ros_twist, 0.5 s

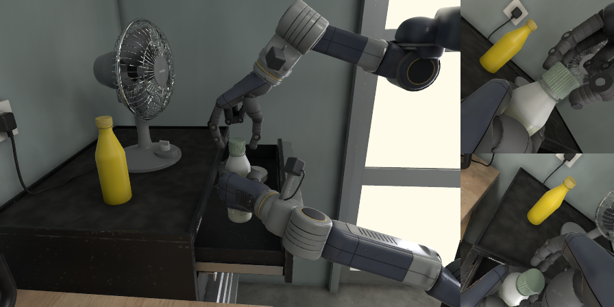R 504 82 1126, -1 0 -100, 99 -17 0, 48, tips 15 15 124, 24 78 126, 6 78 126, -10 41 63, -21 39 58. L 507 33 1052, 8 -100 2, -99 -9 -9, 0, tips 18 -47 114, 22 -56 118, 5 -35 97, -11 -44 108, -38 -91 109. Camera 447 680 1351, 11 -92 -38, -99 -11 -3

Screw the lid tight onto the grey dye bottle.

right_twist: {linear: {x: 0.001, y: 0.000, z: 0.001}, angular: {x: 0.01, y: 0.00, z: 0.87}}
right_gripper: {position: 0.048}
right_thumb: {thumb_x: 0.001, thumb_y: 0.002, thumb_z: 0.000}
right_index: {index_x: 0.000, index_y: 0.000, index_z: 0.000}
right_middle: {middle_x: 0.000, middle_y: 0.000, middle_z: 0.000}
right_ring: {ring_x: 0.000, ring_y: -0.001, ring_z: 0.002}
right_little: {little_x: 0.000, little_y: -0.001, little_z: 0.002}
left_twist: {linear: {x: 0.000, y: 0.000, z: 0.000}, angular: {x: 0.00, y: 0.00, z: 0.00}}
left_gripper: {position: 0.000}
left_thumb: {thumb_x: 0.000, thumb_y: 0.000, thumb_z: 0.000}
left_index: {index_x: 0.000, index_y: 0.000, index_z: 0.000}
left_middle: {middle_x: 0.000, middle_y: 0.000, middle_z: 0.000}
left_ring: {ring_x: 0.000, ring_y: 0.000, ring_z: 0.000}
left_little: {little_x: -0.001, little_y: -0.002, little_z: 0.000}
